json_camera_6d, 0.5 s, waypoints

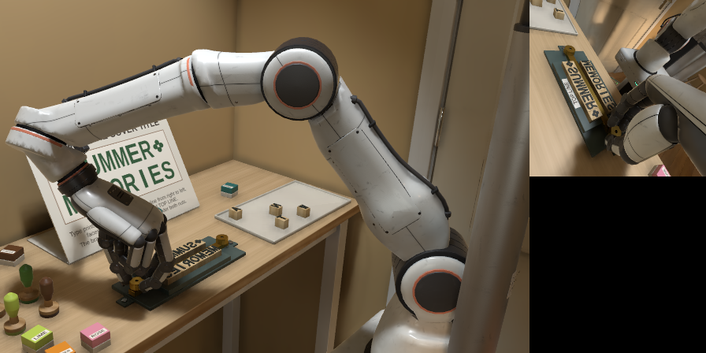R -226 176 967, -6 92 38, 100 8 -4, 14, tips 23 49 176, 33 82 176, 8 86 177, -14 59 80, -31 59 73. Base. Camera 571, 5 -93 -37
{"arm": {"position": [-0.226, 0.176, 0.967], "rotation": [0.069, -0.378, 0.923, 0.996, 0.078, -0.042], "gripper": 0.014, "thumb": [0.023, 0.049, 0.176], "index": [0.033, 0.082, 0.176], "middle": [0.008, 0.086, 0.177], "ring": [-0.014, 0.059, 0.080], "little": [-0.031, 0.059, 0.073]}, "base": [0.000, 0.000, 0.000]}

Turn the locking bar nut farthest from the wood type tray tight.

{"arm": {"position": [-0.226, 0.177, 0.969], "rotation": [0.600, -0.264, 0.755, 0.798, 0.261, -0.543], "gripper": 0.000, "thumb": [0.024, 0.062, 0.172], "index": [0.032, 0.082, 0.177], "middle": [0.008, 0.078, 0.174], "ring": [-0.014, 0.060, 0.080], "little": [-0.030, 0.059, 0.073]}, "base": [0.000, 0.000, 0.000]}
